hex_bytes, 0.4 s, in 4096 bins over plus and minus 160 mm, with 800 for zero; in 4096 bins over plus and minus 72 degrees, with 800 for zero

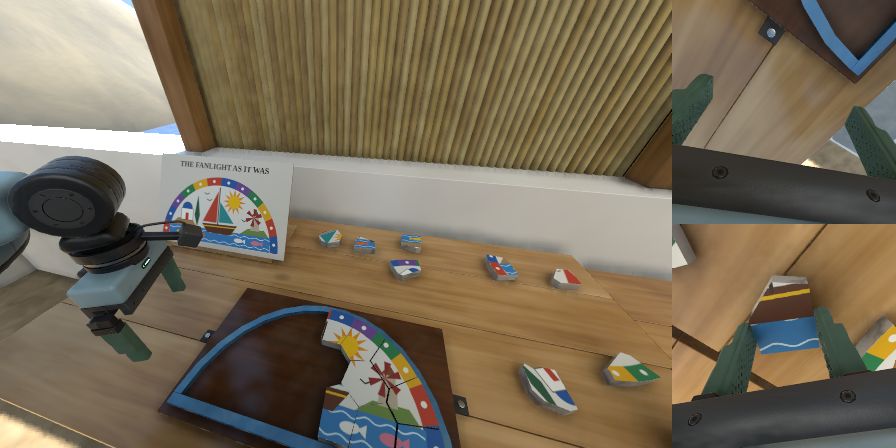R 482 380 74, 0 100 0, -64 0 77, 49. L -278 314 217, 0 100 0, 16 0 -99, 110. Base. Camera 425, 0 55 84, 100 0 0

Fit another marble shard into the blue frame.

A3AAE86507FD7FB9D1C5C800800800800800800007800800800
